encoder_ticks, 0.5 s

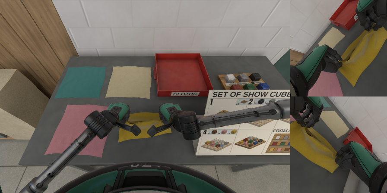R joints 71 48 -118 127 9 -65 94, 334 -83 75, 3 -1 -100, 97 26 3, 0, tips 16 43 122, 21 56 126, 4 53 124, -12 49 122, -28 51 109. L joints -11 28 -33 127 -3 -68 30, 336 90 76, 3 1 -100, -97 25 -3, 0, tips 16 -43 122, 22 -56 125, 5 -55 124, -12 -51 122, -28 -53 110. Torso joints 392. Base. Head 0 54. Camera 79 0 620, 58 0 -82, 0 -100 0
2856,2589,710,3495,2146,1311,3115,0,16,43,122,21,56,126,4,53,124,-12,49,122,-28,51,109,1927,2366,1675,3497,2015,1278,2388,0,16,-43,122,22,-56,125,5,-55,124,-12,-51,122,-28,-53,110,392,0,0,2048,2048,2662

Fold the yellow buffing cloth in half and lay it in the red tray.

2905,2608,724,3537,2194,1292,3095,0,18,64,112,20,40,119,5,47,121,-12,50,122,-28,51,109,1955,2360,1686,3542,2035,1217,2373,0,18,-64,112,20,-41,119,5,-49,121,-12,-51,122,-28,-54,110,392,0,0,2048,2046,2661
